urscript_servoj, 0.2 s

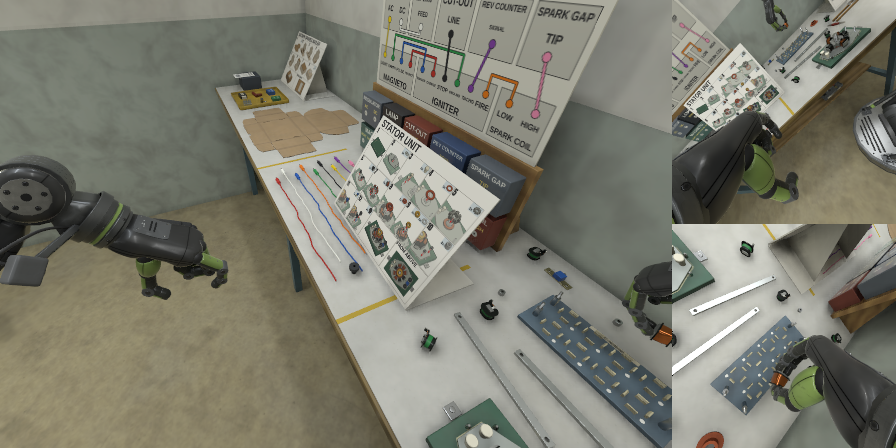R joints 99 81 -99 91 97 -79 -35, 401 -484 947, -29 -31 -90, 65 62 -43, 21, tips 15 28 124, 24 63 126, 7 63 125, -10 42 56, -22 41 51. L joints 31 66 -11 122 100 -86 -25, 360 255 1005, -1 0 -100, -36 93 0, 37, tips 15 -11 114, 15 -83 115, 6 -43 74, -10 -40 66, -21 -39 60. Torso joints 407. Base. Head 6 41. Camera 105 7 1384, 75 7 -66, 10 -100 0
servoj([1.7243, 1.4192, -1.7341, 1.5951, 1.6926, -1.3795, -0.6103]) # right
rq_move(200) # right
set_thumb([0.015, 0.028, 0.124]) # right
set_index([0.024, 0.063, 0.126]) # right
set_middle([0.007, 0.063, 0.125]) # right
set_ring([-0.010, 0.042, 0.056]) # right
set_little([-0.022, 0.041, 0.051]) # right
servoj([0.5451, 1.1458, -0.1991, 2.1367, 1.7494, -1.5082, -0.4389]) # left
rq_move(156) # left
set_thumb([0.015, -0.011, 0.114]) # left
set_index([0.015, -0.083, 0.115]) # left
set_middle([0.006, -0.043, 0.074]) # left
set_ring([-0.010, -0.040, 0.066]) # left
set_little([-0.021, -0.039, 0.060]) # left
set_torso([0.407])
set_base([0.000, 0.000, 0.0000])
set_head([0.0985, 0.7191])

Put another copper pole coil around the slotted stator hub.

servoj([1.7007, 1.4190, -1.7085, 1.7575, 1.7112, -1.3622, -0.6071]) # right
rq_move(239) # right
set_thumb([0.016, 0.038, 0.121]) # right
set_index([0.023, 0.056, 0.123]) # right
set_middle([0.006, 0.058, 0.123]) # right
set_little([-0.021, 0.041, 0.051]) # right
rq_move(155) # left
set_middle([0.006, -0.044, 0.074]) # left
set_head([0.1006, 0.7184])
